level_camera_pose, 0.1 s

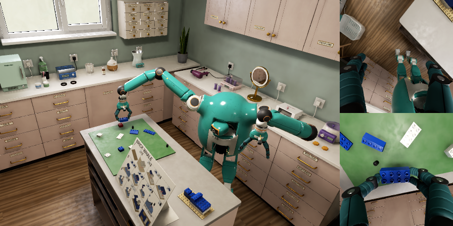R -308 994 1599, -1 100 -1, -92 -1 -38, 58, tips 0 -40 145, 12 35 146, -12 35 146. L 508 839 1057, 0 100 0, -96 0 29, 126, tips 0 75 145, 12 -74 147, -12 -74 147. Base. Camera 1105, 3 50 86, 100 -5 0
R423748650499600499408499462058t500500500i500500500m500500500 L627710514500600500404500529126t500500500i500500500m500500500 B500500500

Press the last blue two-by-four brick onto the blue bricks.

R423748649499600500408499462043t500525495i500481496m500480496 L628710514500600500404500529126 B513519483
